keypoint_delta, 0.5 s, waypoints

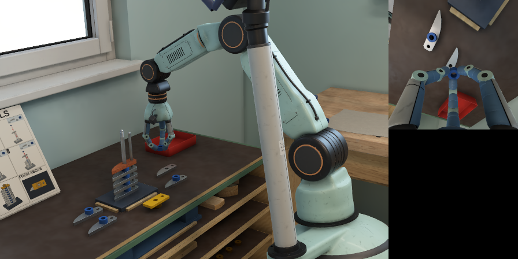R -132 593 1594, 0 100 -1, -79 1 61, 18, tips 0 -16 146, 15 8 146, -15 8 146. Base. Camera 707, -1 32 95, 100 4 0

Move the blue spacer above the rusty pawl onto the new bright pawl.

R514542524489499510512499492t500507497i490493495m510495495 B500500500
